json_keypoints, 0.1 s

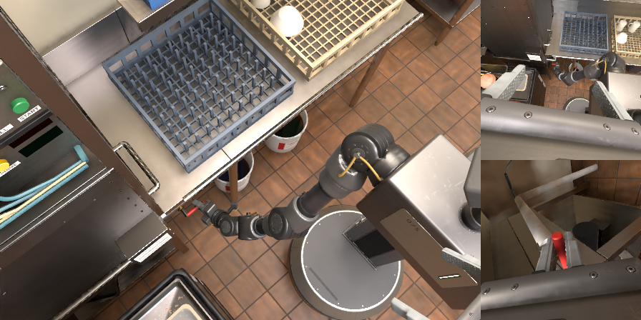R 431 -579 673, 21 -83 -51, 0 52 -85, 15. L 309 -32 1667, 9 -74 -66, -99 3 -17, 110. Camera 540 -183 2305, -21 -25 -95, -77 64 0
{"right": {"points": [406.0, -478.8, 734.8, 430.8, -588.0, 688.2, 430.7, -569.7, 658.5]}, "left": {"points": [298.1, 57.4, 1746.8, 245.1, -29.8, 1656.2, 373.2, -33.6, 1678.1]}}

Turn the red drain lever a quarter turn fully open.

{"right": {"points": [405.1, -478.9, 735.9, 431.7, -584.5, 684.6, 431.2, -574.4, 667.4]}, "left": {"points": [297.9, 57.3, 1746.9, 244.9, -29.9, 1656.3, 373.0, -33.7, 1678.3]}}
